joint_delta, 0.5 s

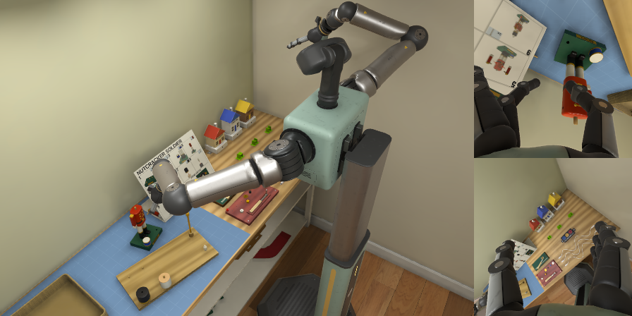R joints 49 124 -11 129 -71 20 -101, 402 -482 629, 63 -11 -77, -58 -73 -36, 126, tips 0 -75 145, 23 74 147, 0 74 147, -23 74 147. L joints 69 53 -89 89 -52 -32 56, 642 357 166, 45 12 -88, -47 87 -12, 42, tips 0 30 145, 23 -103 129, 0 -29 147, -23 -103 129. Torso joints 936. Base. Camera -372 1019 1366, 48 -60 -64, -80 -60 -4

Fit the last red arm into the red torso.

L449519589516487467806543t500523500i500501500m500478500r500500500 B500500500
